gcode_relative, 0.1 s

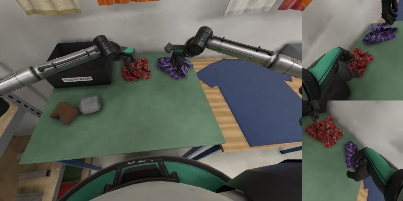R 546 -215 1010, -1 0 -100, 100 5 -1, 34, tips 15 22 124, 21 72 125, 4 71 125, -12 72 121, -27 74 109. L 591 8 1012, 16 -7 -99, -88 44 -17, 34, tips 15 -22 124, 21 -71 125, 4 -72 125, -12 -72 121, -28 -74 109. Base. Head -9 54. Camera 87 -17 1423, 55 -8 -83, -15 -99 0

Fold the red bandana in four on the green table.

T1 G91 G1 X-0.4 Y0.2 Z0.3 A0.0 B0.0 C0.0 S34.3
T2 G91 G1 X0.0 Y0.0 Z0.0 A0.0 B0.0 C0.0 S34.1
M100 (base) -0.5 0.4 0.0
